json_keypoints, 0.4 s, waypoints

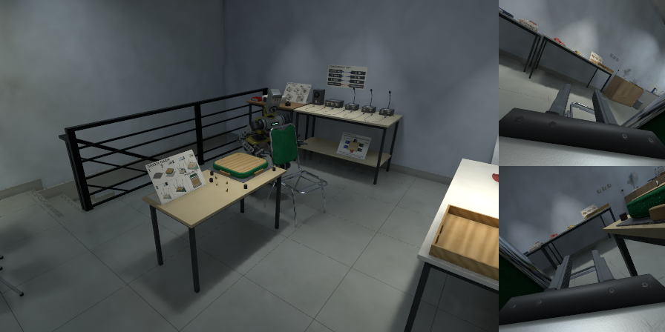R 311 -269 638, 99 7 12, 10 -96 -26, 38. L 311 269 638, 99 -7 12, -10 -96 26, 41. Base. Camera 2384 -2100 1720, -72 56 -40, 61 79 0
{"right": {"points": [192.0, -277.2, 623.4, 308.1, -241.2, 645.2, 313.7, -297.1, 630.0]}, "left": {"points": [192.0, 277.3, 623.5, 307.8, 239.8, 646.1, 313.8, 298.7, 630.5]}, "base": [0.0, 0.0, 0.000]}

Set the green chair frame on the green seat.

{"right": {"points": [200.1, -278.0, 528.3, 314.5, -238.0, 552.2, 322.5, -293.1, 535.1]}, "left": {"points": [192.1, 277.4, 539.7, 307.9, 239.8, 562.5, 313.9, 298.7, 546.9]}, "base": [-0.2, 0.0, 0.000]}
